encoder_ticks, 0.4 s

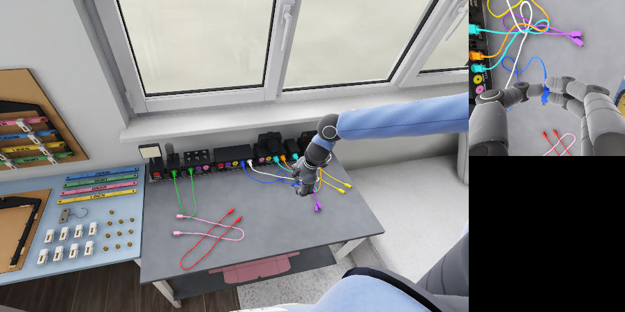R joints 79 67 -114 113 -53 -22 -47, 592 -418 137, 14 -4 -99, -99 4 -14, 3, tips 0 -17 159, 15 6 160, -15 12 160. Torso joints 893. Base. Head -16 49. Camera 130 36 961, 63 -21 -75, -28 -96 3
2949,2814,748,3338,1441,1794,1511,3,0,-17,159,15,6,160,-15,12,160,893,0,0,2048,1863,2603

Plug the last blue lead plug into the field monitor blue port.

2933,2805,773,3251,1413,1792,1783,0,0,2,146,15,-8,151,-15,-5,151,893,0,0,2048,1863,2603
